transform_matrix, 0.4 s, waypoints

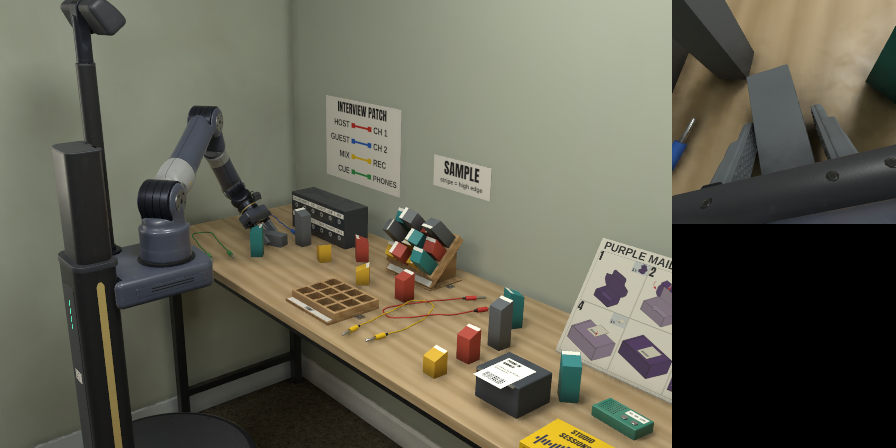R 533 183 20, 26 -65 -71, -93 -37 0, 55. Base. Camera -781 -1901 884, 58 75 -31, 79 -61 -1
matrix: 0.266 -0.928 0.260 0.533 -0.659 -0.371 -0.654 0.183 0.704 0.003 -0.711 0.020; gripper: 0.055
base: 0.000 0.000 0.000

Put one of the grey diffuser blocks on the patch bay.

matrix: 0.265 -0.928 0.260 0.533 -0.660 -0.372 -0.653 0.184 0.703 0.002 -0.712 0.020; gripper: 0.015
